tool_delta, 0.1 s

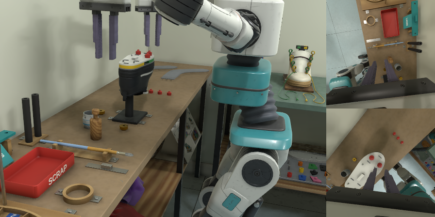R -33 214 1412, 1 100 1, 94 -1 34, 29. L -151 188 998, 0 100 0, -96 0 28, 30. Base. Camera 485, 1 32 95, 100 -4 0

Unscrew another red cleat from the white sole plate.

R474476506501500521500 L500500500500500500500
